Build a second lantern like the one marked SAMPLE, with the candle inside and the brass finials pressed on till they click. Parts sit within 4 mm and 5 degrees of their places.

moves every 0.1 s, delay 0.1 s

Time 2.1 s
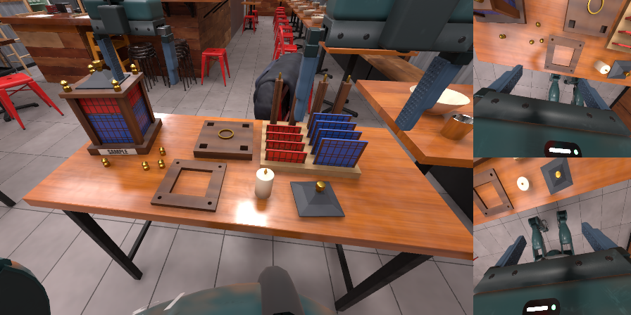C541 R536532303500600500599500485110e601488268 L454536351500600501599500484110e407495294

hold
R500499500 L500499500
R500495500e500495500 L500495500e500495500
R500489500e500489500 L500489500e500489500
R500484500e500483500 L500484500e500483500
R500480500e500480500 L500480500e500480500
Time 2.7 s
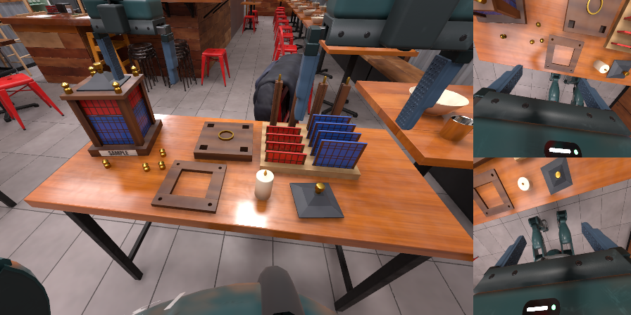C541 R536531303500600500599500485110e601487268 L454536351500600501599500484110e407493294

R500477500e500478500 L500476500e500478500
R500473500e499477500 L500473500e501477500
R500475500e499478500 L500476500e501478500
R500479500e500479500 L500479500e500479500
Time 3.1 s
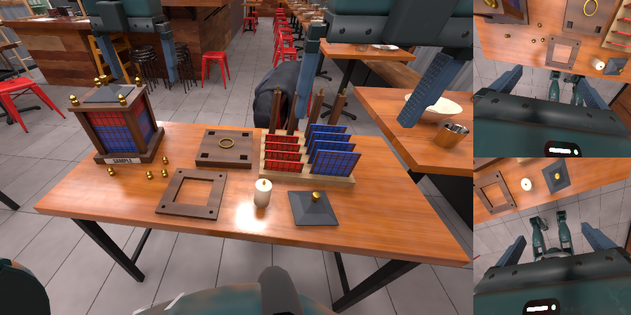C541 R536530303500600500599500485110e601487268 L454535351500600501599500485110e408493294

R500480500e500479500 L500480500e500479500
R500479500e500479500 L500479500e500479500
R500478500e500479500 L500478500e500479500
R500479500e500479500 L500478500e500479500
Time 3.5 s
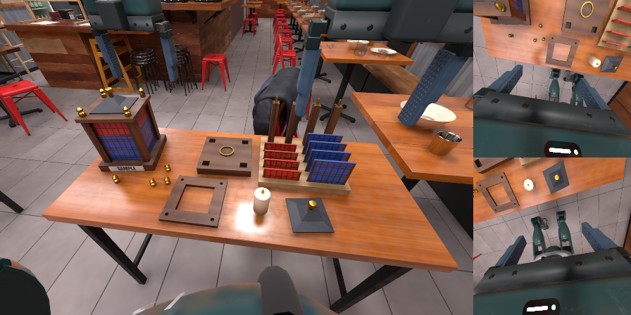C541 R536530303500600500599500485110e601487268 L454534351500600501599500485110e408493294

R500480500e500479500 L500480500e500479500
R500480500e500479500 L500480500e500479500
R500479500e500479500 L500479500e500479500
R500479500e500479500 L500479500e500479500
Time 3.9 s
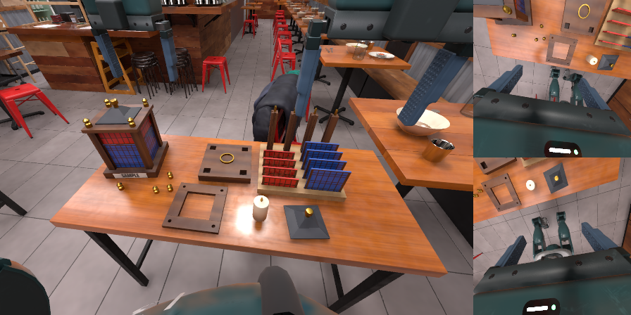C541 R536530303500600500599500485110e601487268 L454534351500600501599500484110e408493293

R500479500e500479500 L500480500e500479500
R500479500e500479500 L500479500e500479500
R500480500e500480500 L500480500e500479500
R500481500e500480500 L500480500e500480500
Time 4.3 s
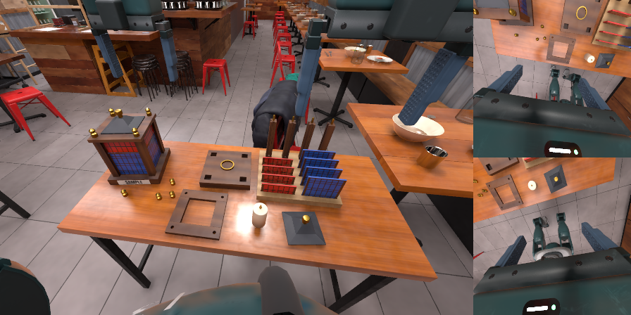C541 R536530303500600500599500485110e601487268 L454534351500600501599500485110e408493293

R500480500e500480500 L500480500e500480500
R500480500e500480500 L500480500e500480500
R500481500e500480500 L500481500e500480500
R500484500e501481501 L500484500e499481500
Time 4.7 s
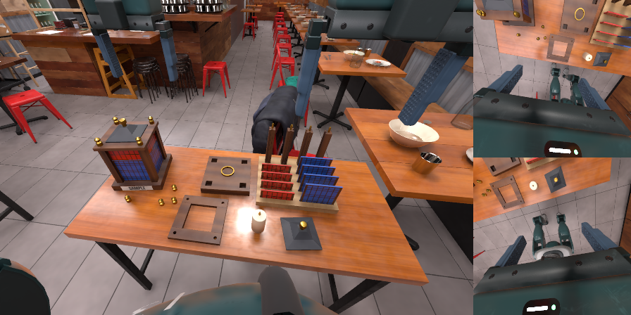C541 R536530303500600500599500485110e601487268 L454534351500600501599500485110e408493293

R500489500e501485501 L500490500e498485501
R500495500 L500495500
hold
hold
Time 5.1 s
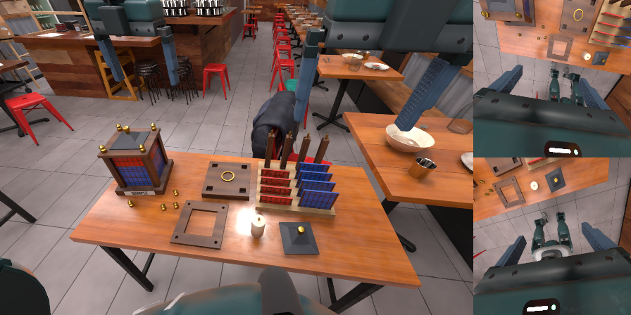C541 R536532303500600500599500485110e601489268 L454536351500600501599500484110e407495294

hold
hold
hold
B502501505
B507504516
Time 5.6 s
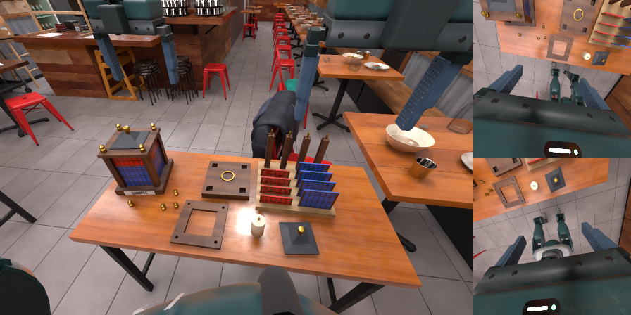C541 R536532303500600500599500485110e601488268 L454536351500600501599500484110e407495294

B513507532
B519510547
B524513559
B527516566
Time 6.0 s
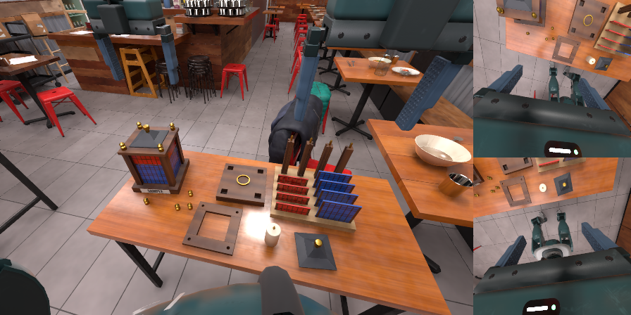C541 R536532303500600500599500485110e601488268 L454536351500600501599500485110e407495294

B529517569
B528516568
B526514564
B521512554
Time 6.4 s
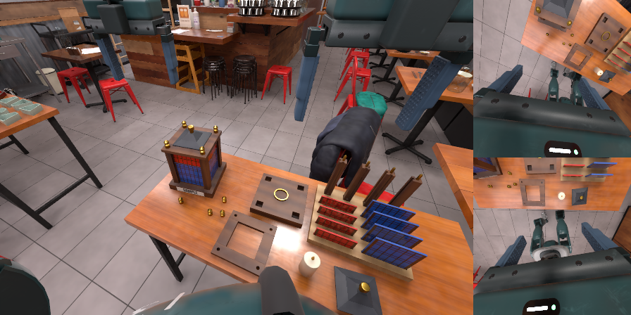C541 R536532303500600500599500485110e601488268 L454536351500600501599500485110e407495293

B516509542
B511506527
hold
hold
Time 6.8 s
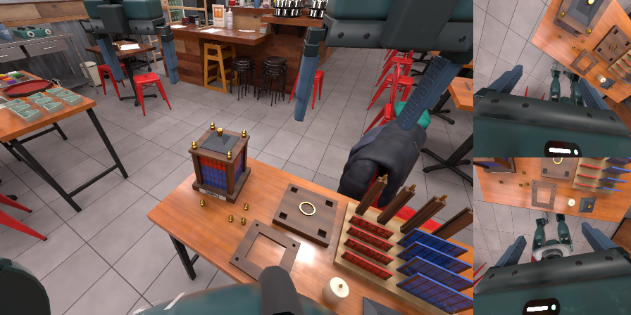C541 R536532303500600499599500485110e601488267 L454536351500600501599500484110e407494293

hold
hold
hold
hold
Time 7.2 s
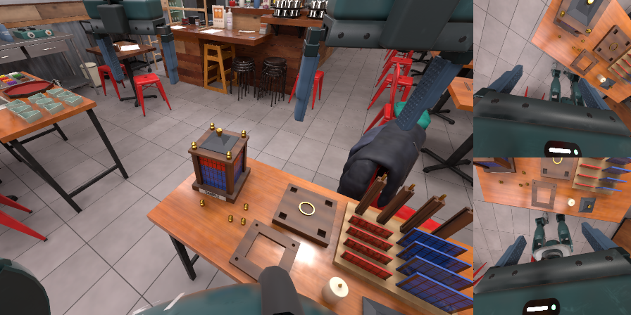C541 R536532303500600500599500485110e601488268 L454536351500600501599500485110e407495294

hold
hold
R505516498
R509532496
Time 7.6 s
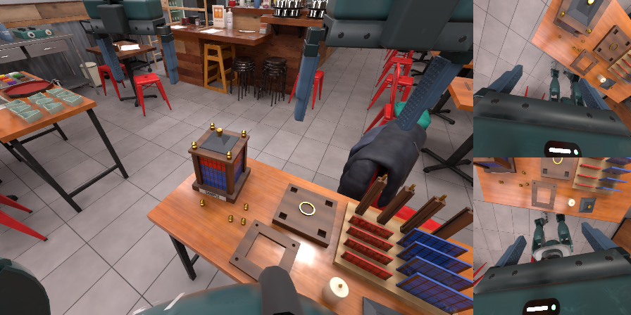C541 R537534303500600500599500485110e603490268 L454536351500600501599500484110e407495294

R514543495500501500500e518516498
R515549495500501500460e519518498
R515551494500501500460e519520499
R515550494500501500460e517521499
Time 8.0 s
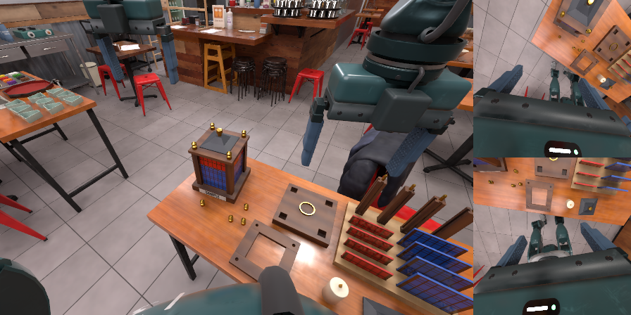C541 R543555300500600500599500484098e610498268 L454536351500600501599500484110e407495294

R516551494500501500466e516521499
R516551494e515522499
R516551493e513523500
R516551493e512523500
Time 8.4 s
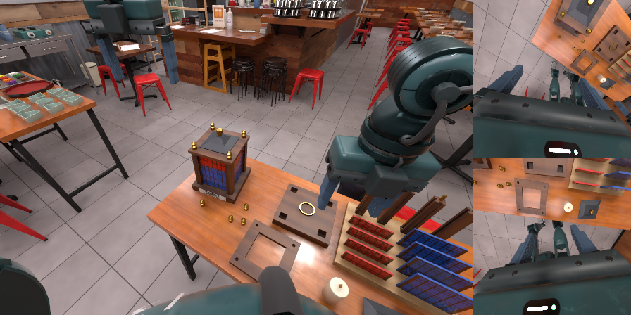C541 R549577297500600499599500483064e617507267 L454536351500600501599500484110e407494294

R515550494501501499500
R515550494
R516551494
R516551494
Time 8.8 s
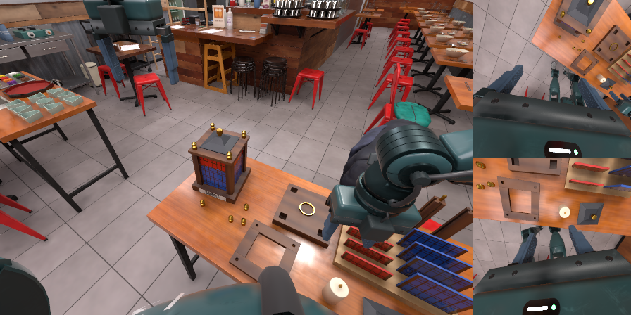C541 R556600294500600500598500482064e622518268 L454536351500600501599500484110e407495294

R516550493500501500500
R516550493e509533496
R515549494e510538493
R514545494e508536492
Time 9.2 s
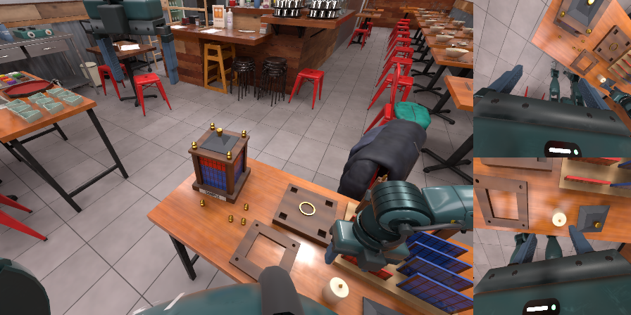C541 R563621291500600500598500481064e625533267 L454536351500600501599500485110e407495294

R511535495e505524494
R508525497e503518494
R504513499
hold
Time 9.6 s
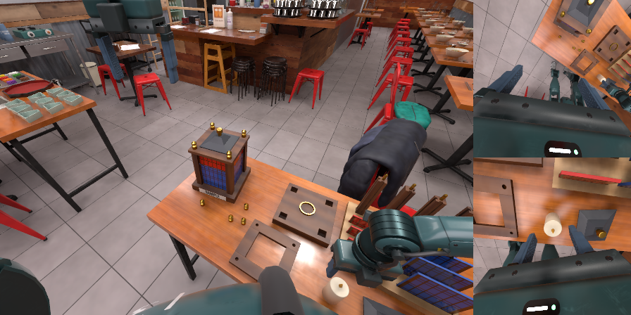C541 R566632290500600500598500481064e627541264 L454535351500600501599500485110e407494294

hold
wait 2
R499504496500501500500
R497511492499501501500
R498522494
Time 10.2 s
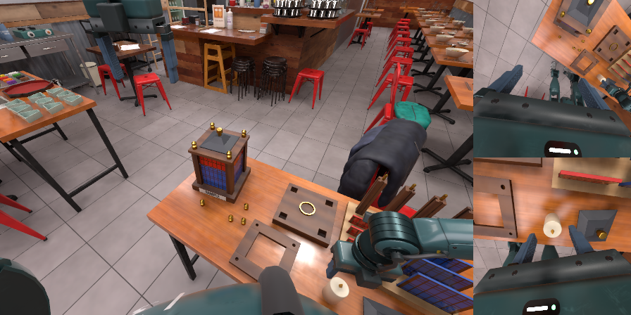C541 R566634289500600500598500481064e627542264 L454535351500600501599500484110e407494294

R500531498e495521504
R500533500e495525502
R500530500e495521502
R500522500
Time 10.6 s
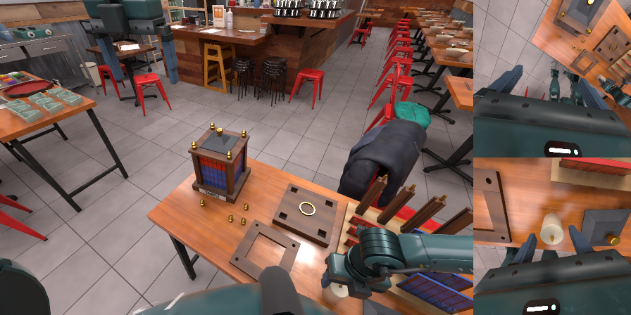C541 R565647288499600499598501481064e625552266 L454536351500600501599500484110e407495294

R501514500
R500507500
R500502500
hold
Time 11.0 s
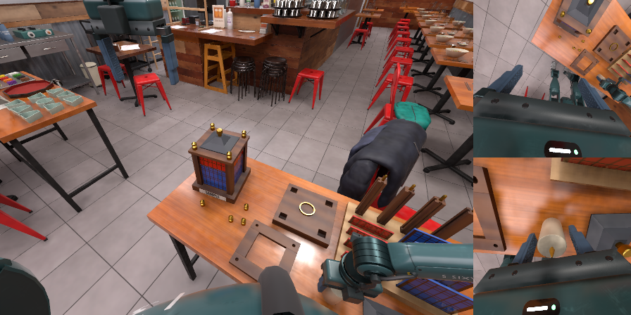C541 R565652288499600499598501481064e624554266 L454536351500600501599500484110e407495294

R500500500500500500460
R500500500500500500460
R500500500500500500460
R500500500500500499460
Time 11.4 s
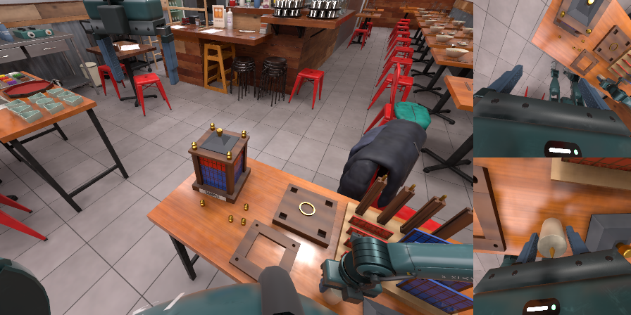C541 R565652288499600499598501481045e624554266 L454536351500600501599500485110e407495294

R500500500500500499490
R500500500500500500490
R500500500500501501490
hold
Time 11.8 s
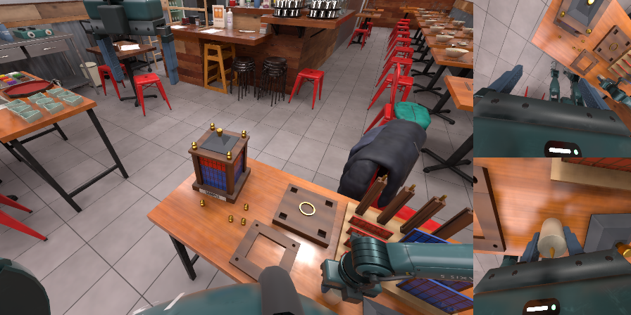C541 R565652288499600499598500481044e624554266 L454536351500600501599500484110e407495294

R500500500500500500500
hold
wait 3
R500486501
R500472505500501500500
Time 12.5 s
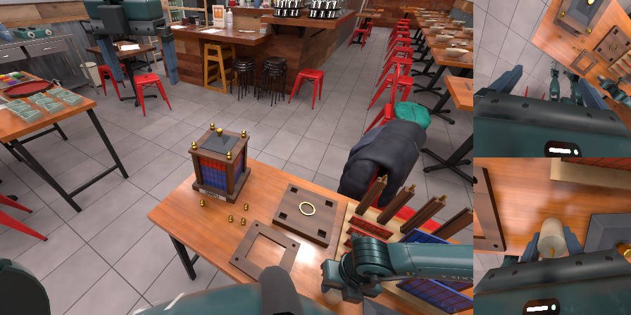C541 R565652287499600499598501480044e624553266 L454536351500600501599500484110e407495294

R500469514500504500500
R500475524500508500500
R499483538500511500500
R499489547500514500500
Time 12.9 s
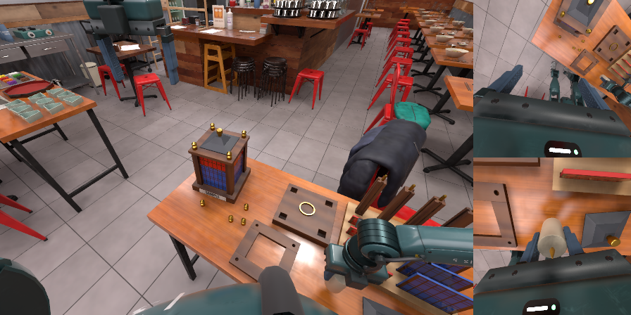C541 R565640296499600499596501472044e624548268 L454536351500600501599500484110e407495294

R500491551500515500500
R500492552501515500500e482497524
R499492552501515500500
R499491552501516500500
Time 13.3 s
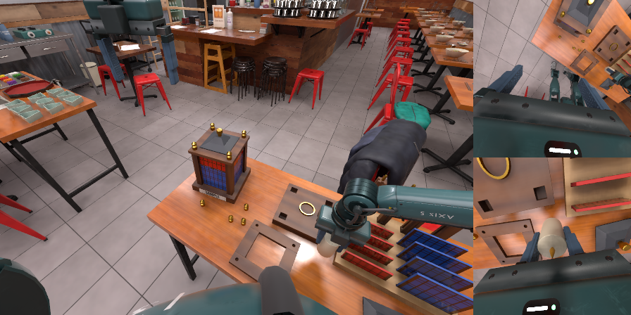C541 R565636318500600499587500451044e616547278 L454536351500600501599500485110e407494294

R500492551500516500500
R500494550500515500500
R500499547501514500500
R500505543501512499500
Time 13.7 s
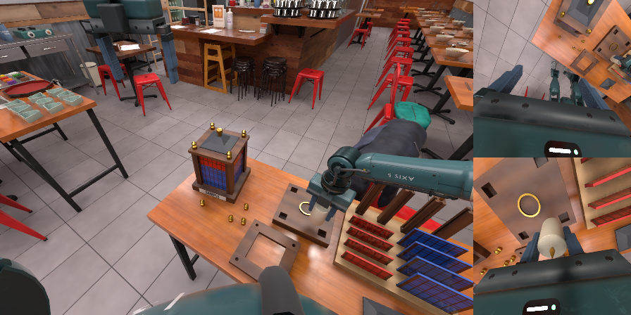C541 R565634340499600499573500432044e605549287 L454536351500600501599500484110e407494294

R500508533501510499500
R500507524501507500500
R500505512
R501501504501501500500
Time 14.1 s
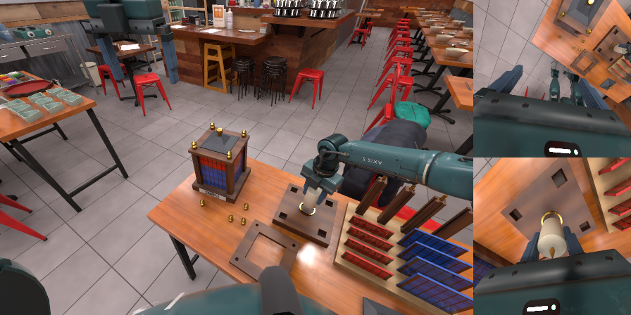C541 R564637353500600500564500423044e597553292 L454536351500600501599500484110e407494293

hold
hold
R500505497
R500510494
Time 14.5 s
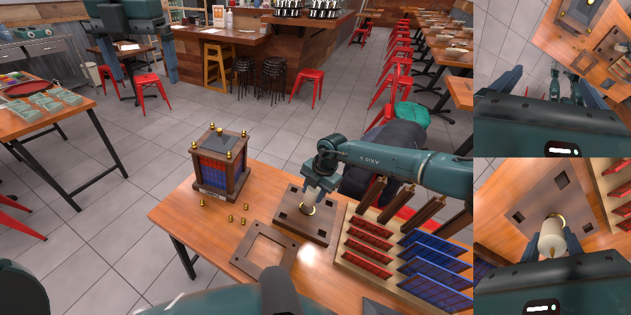C541 R564637354500600500564501423044e597553292 L454536351500600501599500484110e407494294

R500511495
R500510498
R500510499
R500511500
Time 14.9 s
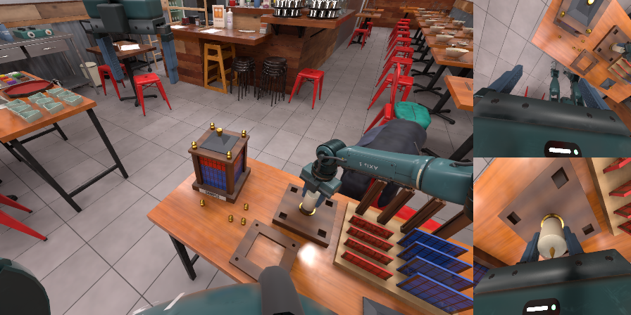C541 R564642352500600500564500423044e597555292 L454536351500600501599500484110e407494294

R500511500
R500509500
R500505500
hold
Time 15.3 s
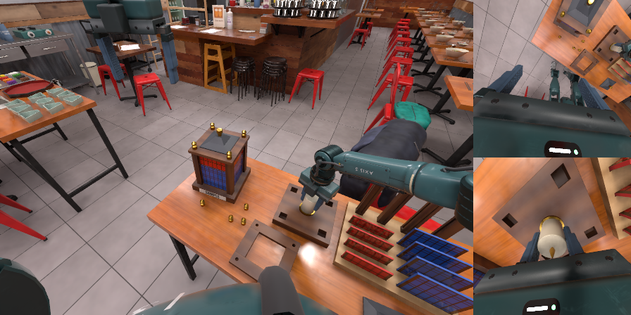C541 R564645352500600500564500423044e595557292 L454536351500600501599500484110e407494294

hold
R500503500500500500516
hold
hold
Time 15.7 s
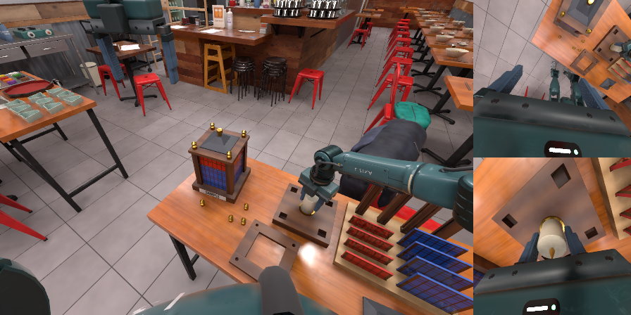C541 R564646352500600500564500423057e595558292 L454536351500600501599500484110e407494294

hold
hold
hold
R500483500
R500466500
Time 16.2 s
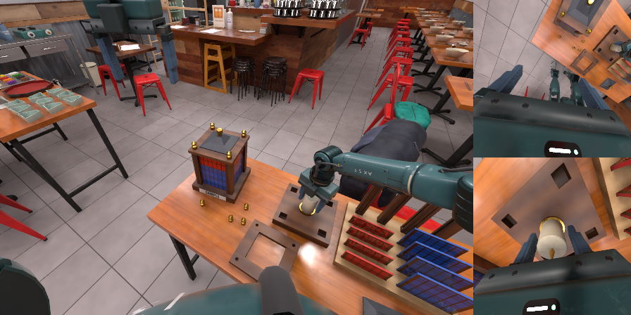C541 R564646352500600500564500423060e596556292 L454536351500600501599500485110e407494293

R502456500500501500500
R505455498499502500500e514472495
R516460495500506500500
R528469491500510500482
